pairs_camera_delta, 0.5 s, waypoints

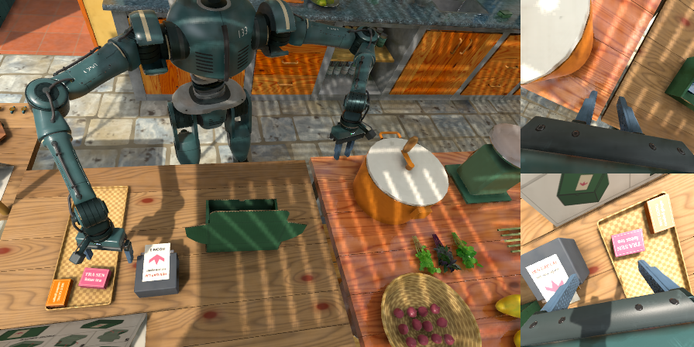R -438 242 881, -13 71 70, -99 -10 -8, 106. L 296 -69 1092, -2 75 67, -91 25 -32, 36. Base. Camera 1023, 12 -57 -81

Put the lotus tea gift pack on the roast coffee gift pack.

R: position x=-62 y=+38 z=-22 rotation rx=-1.9 ry=+0.2 rz=+0.6 | L: position x=+0 y=+0 z=+0 | base forward=+0 left=+0 turn_left=+0.0
